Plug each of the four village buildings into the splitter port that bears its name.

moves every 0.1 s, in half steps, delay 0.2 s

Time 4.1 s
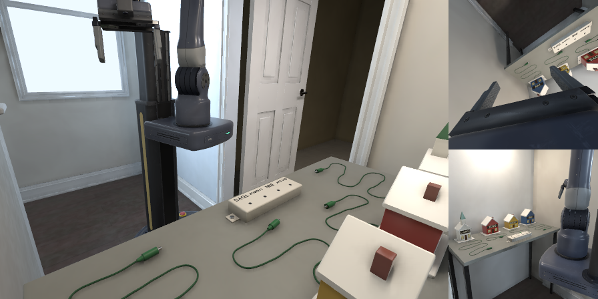C519 R446497388517590460594497533110e469420485

hold
B502498495
B507494481
B512488463
B517482448
B520479441
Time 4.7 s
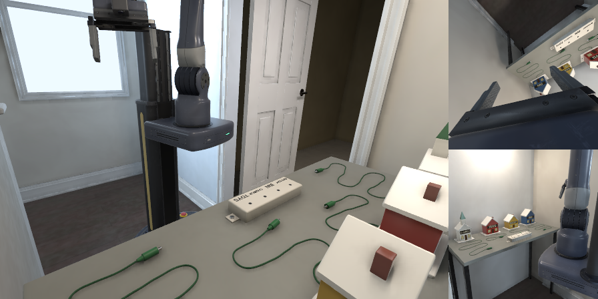C519 R443496386515590459595497530110e470420483

B520479439
B518481444
B514486456
B509491472
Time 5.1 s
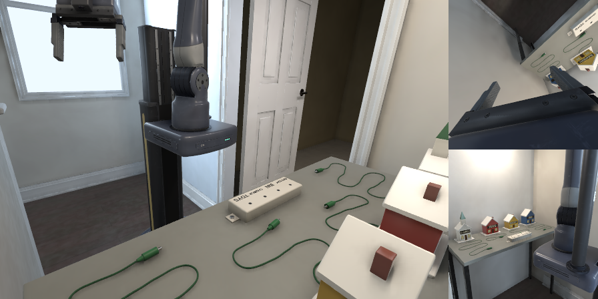C519 R426497377508590457599497512110e470420469

hold
hold
hold
hold
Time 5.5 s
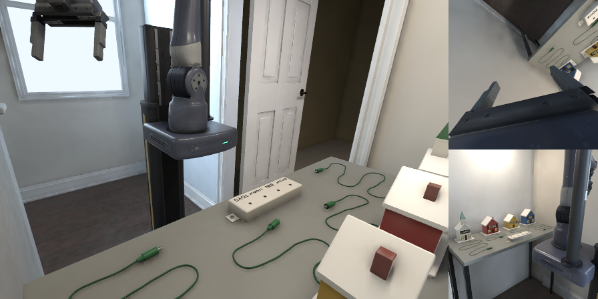C519 R418497375505590457600497505110e468420462

hold
R500502500
R500510500e500510500
R500522500e500524500
R500536500e500536500
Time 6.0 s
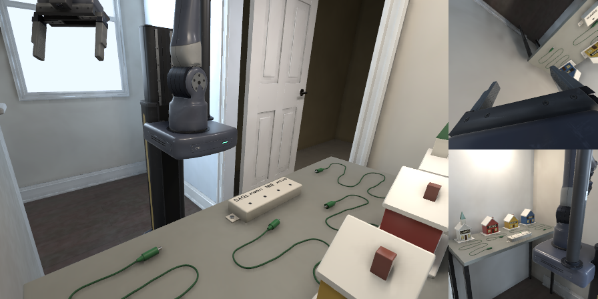C519 R419497376505590457600497505110e469420462

R500546500e499540498
R502550499e499540498
R502544499e499540498
R500542500e500540500
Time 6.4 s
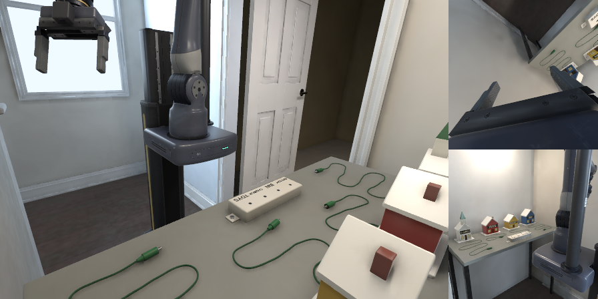C519 R419504375505590457600497505110e468426462

R500540500e500540500
R500538500e500540500
R500536500e501540502
R500538500e501540502
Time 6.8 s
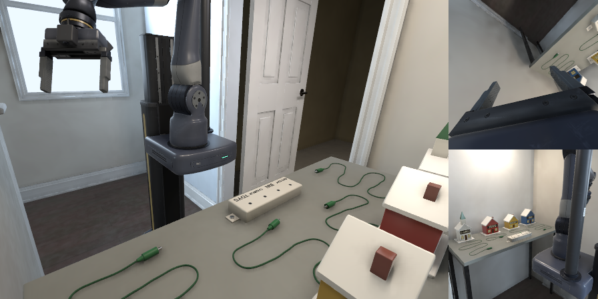C519 R419514375505590457600497505110e468435462

R500540500e500540500
R500540500e500540500
R500534500e501540502
R502522499e504536505
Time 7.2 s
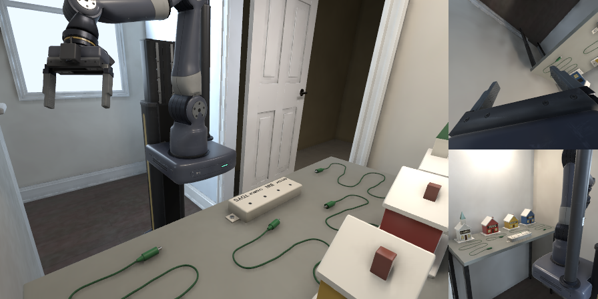C519 R419523375505590457600497505110e468444462

hold
R500500500
hold
hold
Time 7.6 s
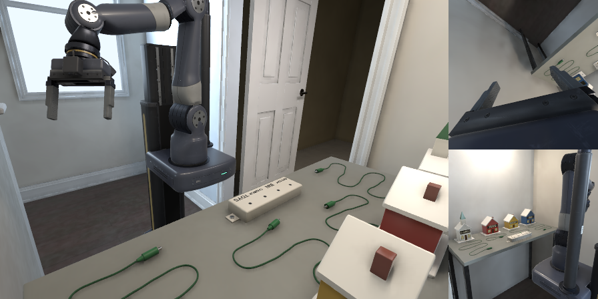C519 R419528375505590457600497505110e469451462

hold
R518500494496492501460
R540500486490480497460
R571502477484464495460
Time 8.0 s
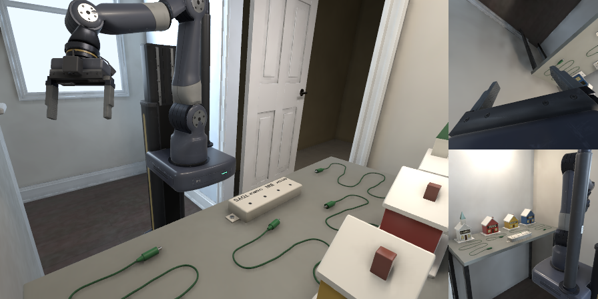C519 R419528375505590457600497505110e468451462

R597504468478450494500
R612504461474438490500
R616504457476432486460
R615508459479432483460
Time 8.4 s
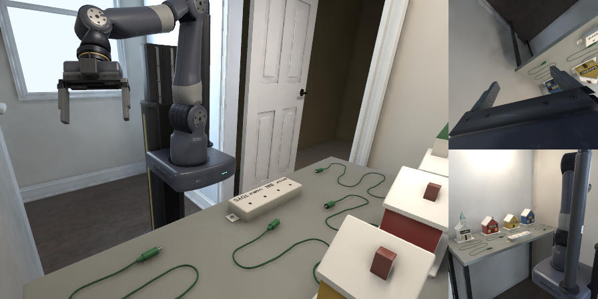C519 R433528371519584450595497531106e470451464

R616510460481430482460
R613514460484428482460
R610516460486428483460
R609518461492428483461
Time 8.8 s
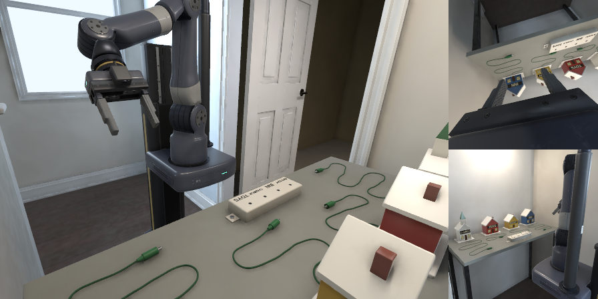C519 R458530362553573456567497574070e464451455

R609522464495428484500
R605526466497428487500
R604530464497426490500
R603538466498426491500
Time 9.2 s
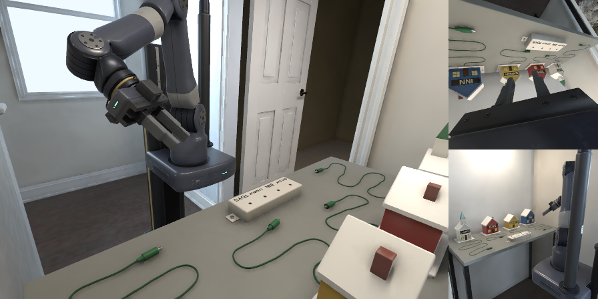C519 R482534353577563487518498598034e459456431

R598544469501428494500
R592552471500430497500
R583558476497436500500
R569568484497448500500
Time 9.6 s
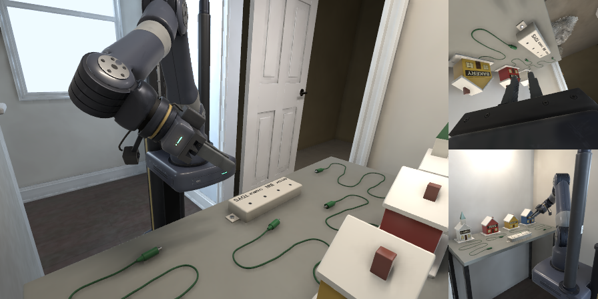C519 R505542345575558531463499593022e465471403

R557574491497464500500
R533562497497482500500
R515542503
R504520505
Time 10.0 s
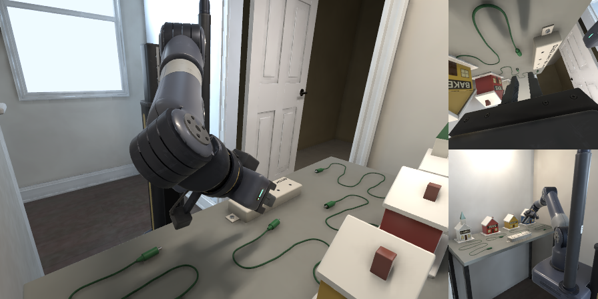C519 R521557341557559557429499571022e477491386

hold
hold
hold
hold
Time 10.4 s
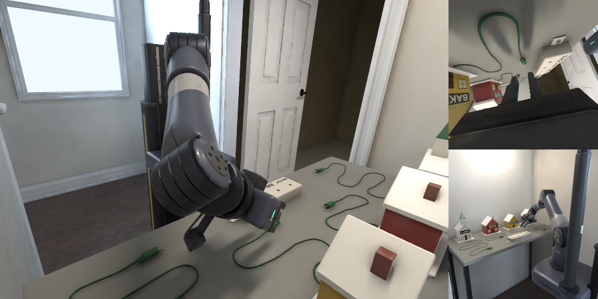C519 R523563341555559558427500569022e479494384

hold
R497496502
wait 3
R505506509
R509514518
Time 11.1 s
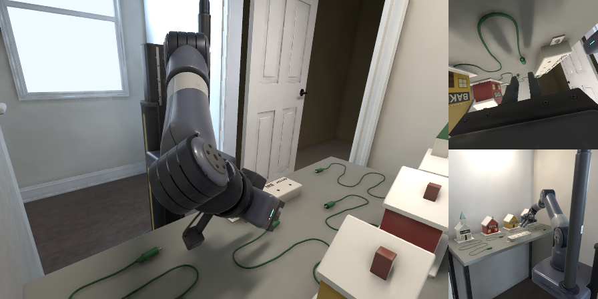C519 R522563342555559558428500569022e479494384

R514522527
R517530532502498499500
R517534528
R516534521500500500500
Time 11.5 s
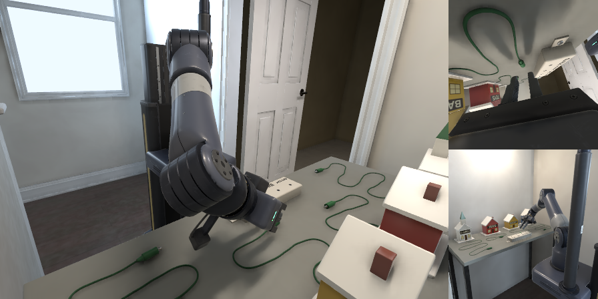C519 R525567346555559559427500569022e480493385

R510528513
R502522506
R500514503
R498508501
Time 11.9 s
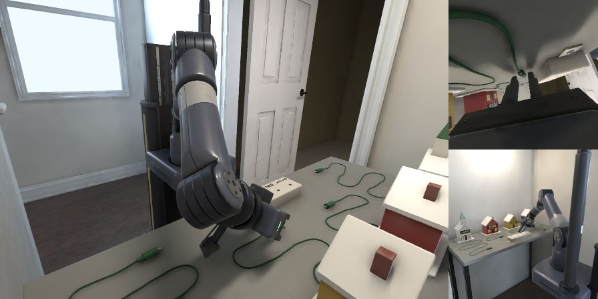C519 R528574349555559559427500568022e482494385

R498504501
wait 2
R500502500
R500500500498500501477
hold
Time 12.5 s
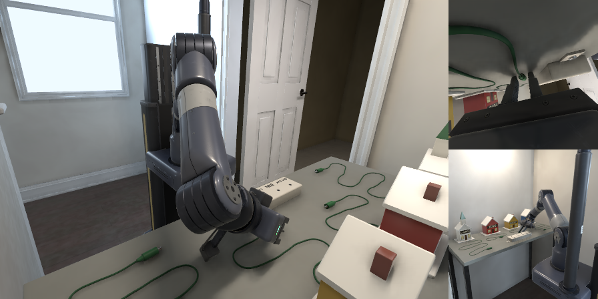C519 R528575349556558559427500568022e482495384

hold
hold
R500496503
R503484500497500500500
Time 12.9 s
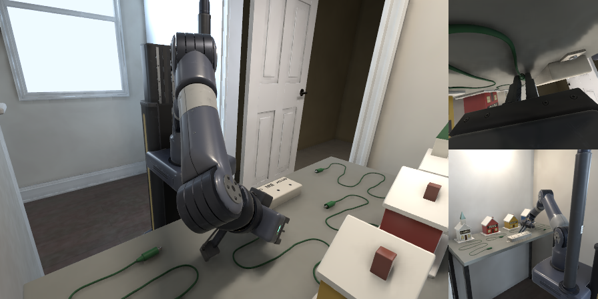C519 R528575349555559559427500568011e482494384

R509466495490498497500
R524452492473490488500
R540444489456482479500
R552446492445478475500
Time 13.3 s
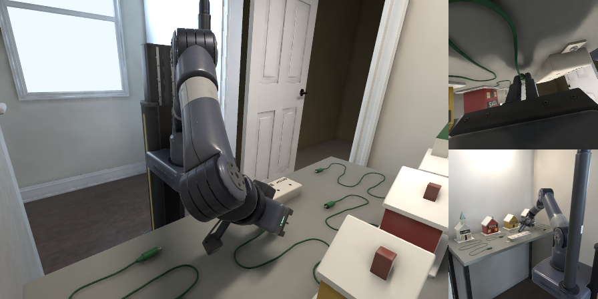C519 R530571348556561556426506567011e482492386

R558456496442474474500
R558464503440470476500
R551470511440468476500
R546474520440466478500
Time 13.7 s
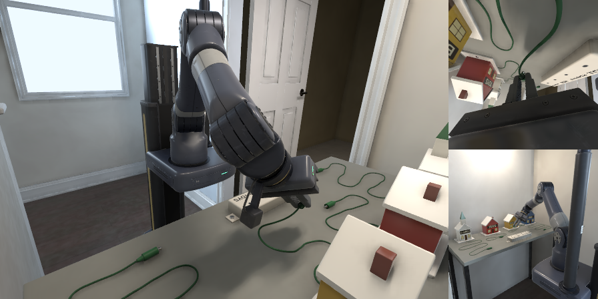C519 R542560347559571539420544541011e486481395

R541478529440466481500
R531482537439464484500
R519484544439464487500
R511488553440462491500
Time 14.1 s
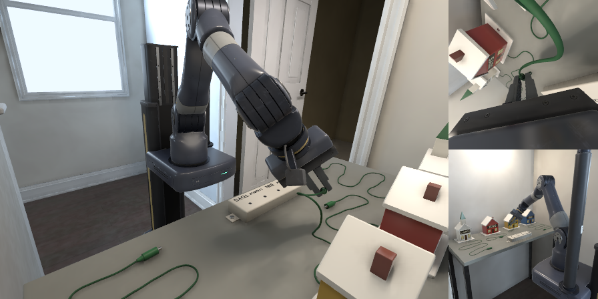C519 R552555351563575521424565495011e488472407

R501492560438462495500
R489498564439460500500
R480500566440460504500
R475506565441460508500
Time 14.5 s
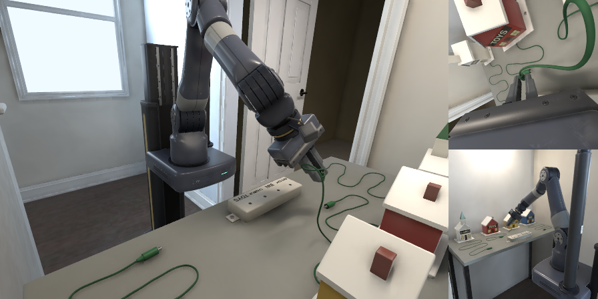C519 R554553363564577503436555445011e486462422

R468512563442460510500
R466518557447460513500
R470524549454464516500
R479528532471476512500
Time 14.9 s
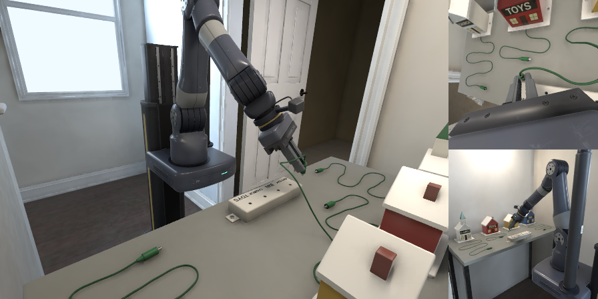C519 R548555377560579486456518412011e480455439

R488526517492490509500
R496516505
R498506501
hold
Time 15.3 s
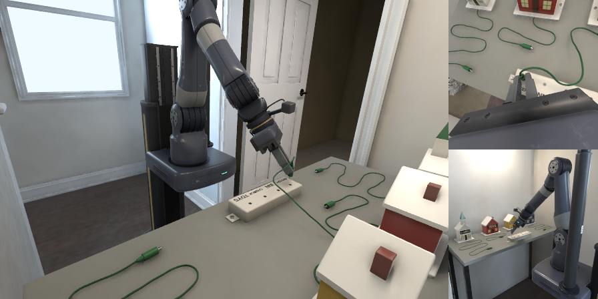C519 R544561383556581481469499405011e478453444

hold
hold
hold
hold
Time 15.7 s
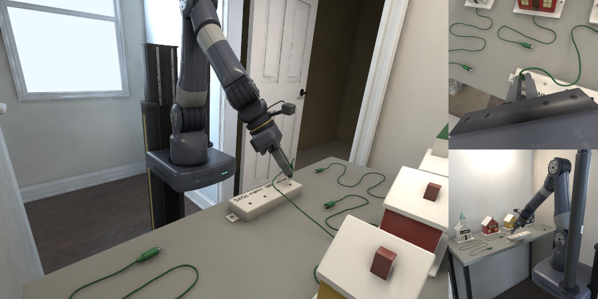C519 R544561383556581482469500405011e479453443

hold
R500500497
hold
hold
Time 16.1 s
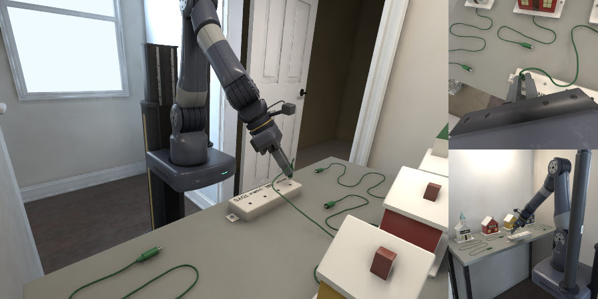C519 R544561383556581482469500405011e479453443

R498498501
hold
R500502500
R504508499
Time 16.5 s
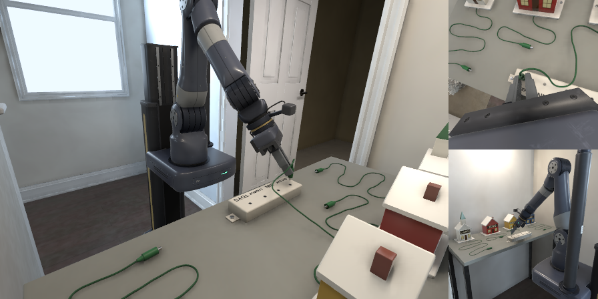C519 R544561383556581482469500405011e479453443

R504512499
R502512499
R500512500
R498514501
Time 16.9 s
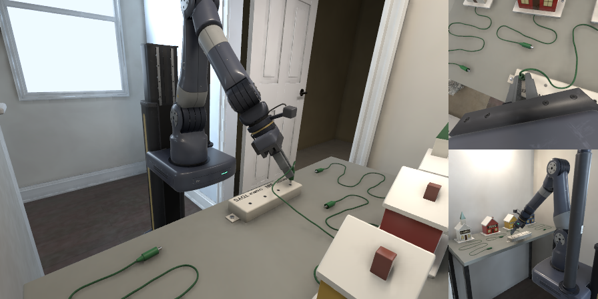C519 R545563383556581482469500405011e480454442

R498514501
R498518501
R498520501
R498522501
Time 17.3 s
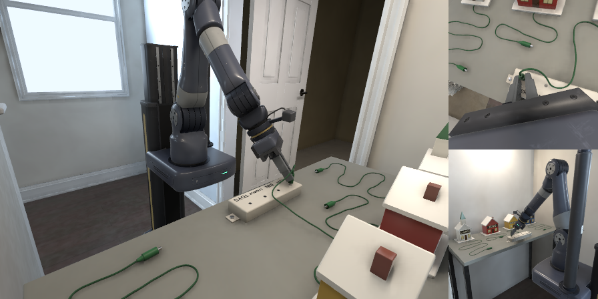C519 R545565383556580481469500405011e481454440

R498522501
hold
R498516501
hold
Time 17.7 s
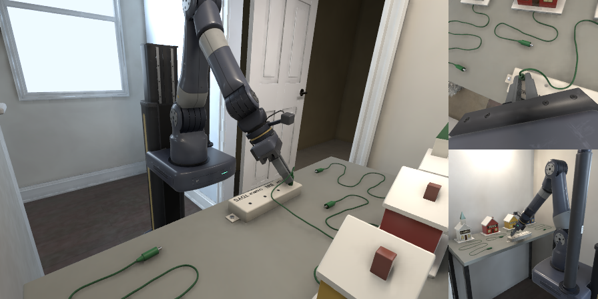C519 R545567383557580481469500405011e482455439

hold
R498506501
R498498501
R498496501
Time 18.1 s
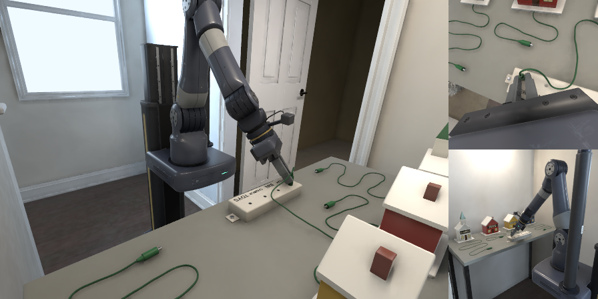C519 R545567383557580481469500405011e482455439

hold
hold
R498498501
hold
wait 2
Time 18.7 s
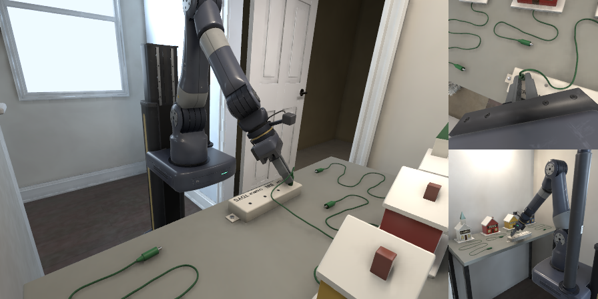C519 R545567383556581481469500405011e482455439

hold
hold
hold
hold
R498500501500500500512
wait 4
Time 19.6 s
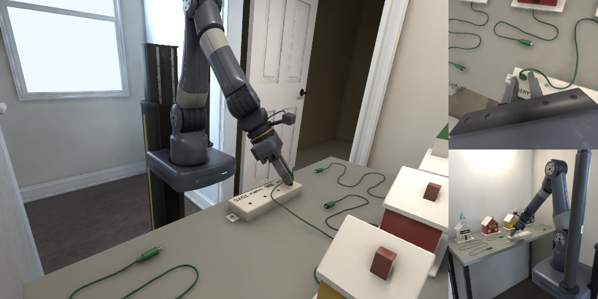C519 R545567383556581481469500405023e482455439

hold
R486490505499502498500
R475480510493502501500
R472468507475492510500
R477460503455478520500
R489456499443468524500
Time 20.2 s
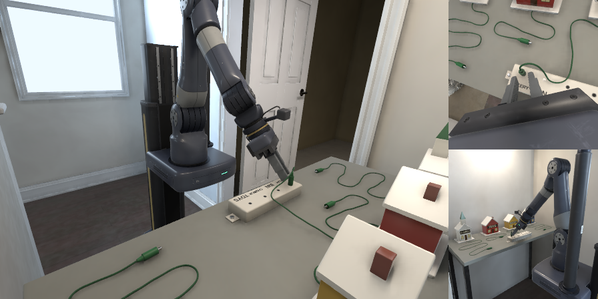C519 R541564384555581478469495405023e479454443

R502454493441462526500
R519456488444456526500
R529460485449452529500
R541468484459452535500
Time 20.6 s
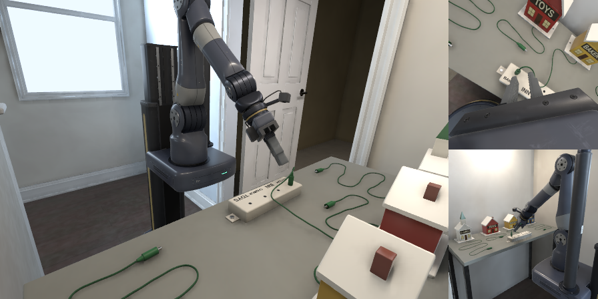C519 R540554383549576457498452412023e472451454

R548476483468456537500
R554490481477462548500
R558500480482468562500
R558510480486480569500
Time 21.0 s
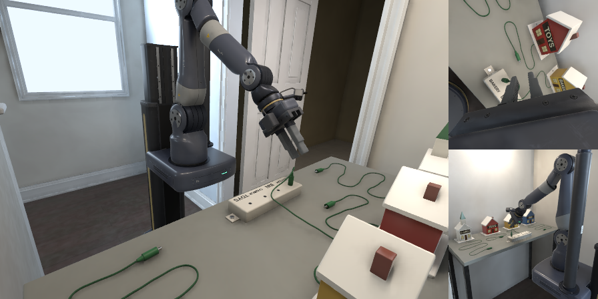C519 R550548380544576452540436435023e474451454

R552518482488496573500
R546524484488510573500
R539530488489522570500
R530534489486532564500
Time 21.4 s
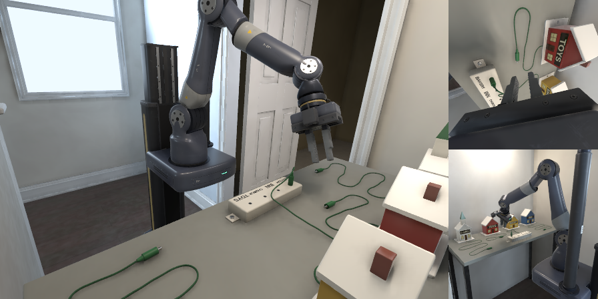C519 R562551376505585447575462446023e493456445

R522536493486540557500
R516538495487542548500
R509540495491542540500
R500538497495530526500
